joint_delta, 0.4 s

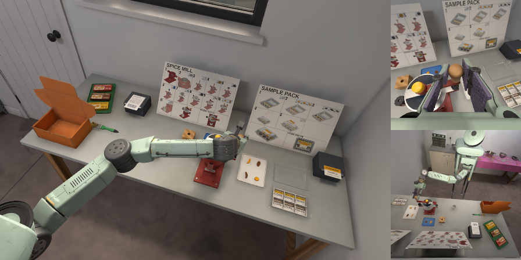R joints 19 97 75 63 -40 -82 116, 826 -537 252, 79 -21 -57, -26 -97 0, 28. Torso joints 619. Base. Camera 138 -495 1004, 65 15 -74, 30 -95 7

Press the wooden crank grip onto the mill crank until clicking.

R498490504504508507495491 B500500500
